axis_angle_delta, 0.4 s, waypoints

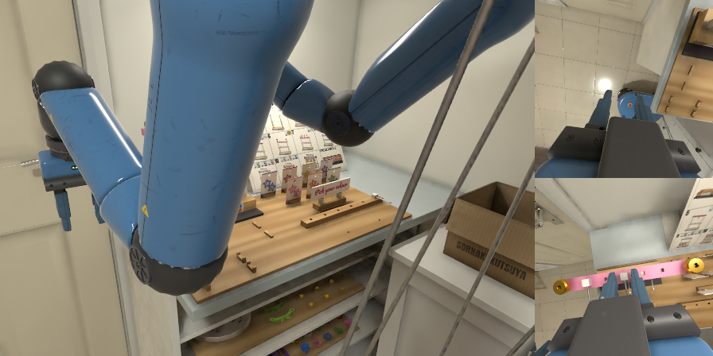R 682 -16 296, 50 0 -87, 0 -100 0, 26. L 507 289 179, 12 2 -99, 0 -100 -2, 42. Base. Camera -127 353 483, 76 -53 -37, -57 -82 2

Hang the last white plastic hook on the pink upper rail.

right position: -4.8 -4.1 0.4
left position: 0.0 0.0 0.0
base: 0.0 0.0 0.0
